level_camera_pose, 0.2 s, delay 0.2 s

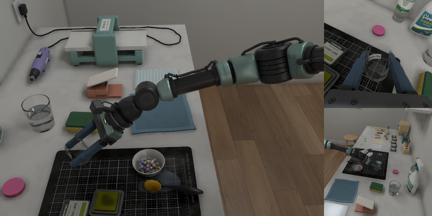R -229 599 524, -78 58 -23, -37 -14 92, 47. Camera 676, 0 65 76, 100 1 0
R443650381422558477463486592047

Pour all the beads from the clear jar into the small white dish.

R439653380412538473470498595044
